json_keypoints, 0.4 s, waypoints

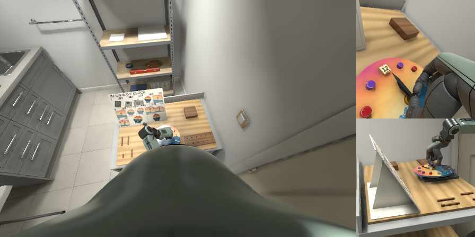R 489 75 77, 0 0 -100, 42 -91 0, 1, tips 23 40 129, 25 66 132, 8 54 76, -14 52 67. Base. Camera 99 -3 971, 53 -2 -85, -4 -100 0
{"arm": {"points": [488.8, 74.4, 196.7, 484.6, 84.4, 76.8, 493.5, 65.0, 76.7], "thumb": [22.5, 39.7, 128.9], "index": [25.4, 66.5, 131.7], "middle": [8.4, 53.8, 75.9], "ring": [-14.3, 51.7, 67.5]}, "base": [0.0, 0.0, 0.000]}

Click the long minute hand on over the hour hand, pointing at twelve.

{"arm": {"points": [489.3, 74.5, 194.9, 485.3, 84.2, 75.0, 493.9, 65.4, 74.9], "thumb": [22.5, 40.7, 128.4], "index": [25.4, 65.5, 131.2], "middle": [8.4, 53.1, 76.5], "ring": [-13.8, 51.3, 67.7]}, "base": [0.0, 0.0, -0.001]}
